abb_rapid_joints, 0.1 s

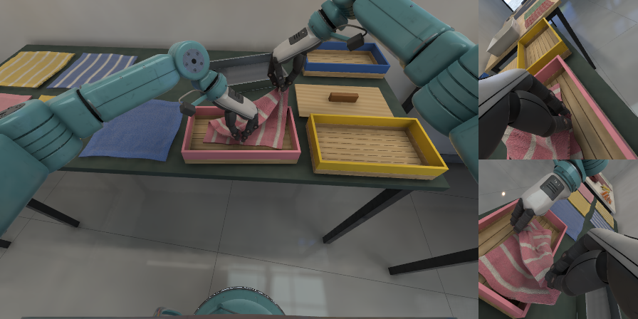R joints 98 15 -71 39 107 -82 -67, 654 -116 141, 0 0 -100, 4 100 0, 0, tips 13 42 124, 21 46 124, 2 54 126. L joints 85 18 -73 76 94 -67 -37, 545 -4 64, -5 0 -100, -3 100 1, 0, tips 16 -39 125, 22 -52 126, 4 -54 124. Torso joints 206. Base. Head 0 55. Camera 184 0 468, 57 0 -82, 0 -100 0
T_ROB_R: MoveAbsJ [98.0,15.4,-70.7,38.5,106.6,-82.4,-66.7], vmax, fine, tool0;
T_ROB_R: g_MoveTo 0.0;
T_ROB_R: Set_thumb [12.7,41.9,124.0];
T_ROB_R: Set_index [21.2,45.7,124.0];
T_ROB_R: Set_middle [2.3,53.8,126.0];
T_ROB_L: MoveAbsJ [84.7,18.3,-73.4,75.8,94.3,-67.1,-36.8], vmax, fine, tool0;
T_ROB_L: g_MoveTo 0.0;
T_ROB_L: Set_thumb [15.6,-38.7,125.1];
T_ROB_L: Set_index [21.6,-52.4,126.2];
T_ROB_L: Set_middle [3.9,-53.6,123.6];
Set_torso [206.5];
Set_base [0.0,0.0,0.0];
Set_head [0.1,54.9];

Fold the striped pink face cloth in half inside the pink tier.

T_ROB_R: Set_thumb [18.6,70.3,109.7];
T_ROB_R: Set_index [19.1,29.8,115.7];
T_ROB_R: Set_middle [4.4,41.9,119.5];
T_ROB_L: MoveAbsJ [85.2,18.6,-73.0,75.4,94.8,-67.9,-37.3], vmax, fine, tool0;
T_ROB_L: g_MoveTo 0.2;
T_ROB_L: Set_thumb [19.3,-71.6,109.2];
T_ROB_L: Set_index [18.8,-29.8,115.1];
T_ROB_L: Set_middle [4.1,-46.9,120.4];
